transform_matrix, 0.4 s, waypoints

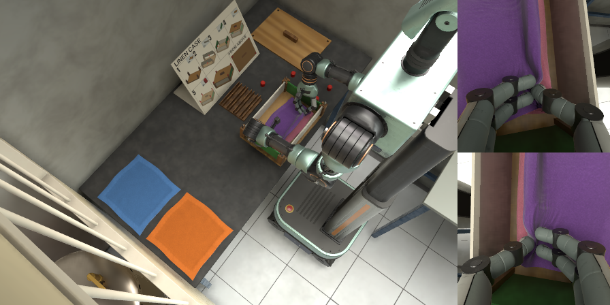R 320 -108 863, -25 35 -90, 97 8 -24, 1, tips 0 -8 143, 12 10 145, -12 10 145. L 321 73 863, -27 -45 -85, -96 13 23, 0, tips 0 6 142, 12 -6 145, -12 -7 145. Base. Camera 46 702 2368, 25 -28 -93, -78 -63 -2
right matrix: 0.017 0.968 -0.252 0.320 0.933 0.076 0.352 -0.108 0.360 -0.241 -0.901 0.863; gripper: 0.001; thumb: 0.000 -0.008 0.143; index: 0.012 0.010 0.145; middle: -0.012 0.010 0.145
left matrix: -0.006 -0.964 -0.265 0.321 -0.886 0.129 -0.446 0.073 0.464 0.232 -0.855 0.863; gripper: 0.000; thumb: 0.000 0.006 0.142; index: 0.012 -0.006 0.145; middle: -0.012 -0.007 0.145
base: 0.000 0.000 0.000

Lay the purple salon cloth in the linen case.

right matrix: 0.014 0.971 -0.238 0.320 0.930 0.075 0.359 -0.108 0.366 -0.226 -0.903 0.863; gripper: 0.023; thumb: 0.000 -0.023 0.146; index: 0.012 0.022 0.147; middle: -0.012 0.022 0.147
left matrix: -0.006 -0.964 -0.265 0.322 -0.886 0.129 -0.446 0.073 0.464 0.232 -0.855 0.863; gripper: 0.023; thumb: 0.000 0.023 0.145; index: 0.012 -0.022 0.147; middle: -0.012 -0.022 0.147
base: 0.000 0.001 0.000
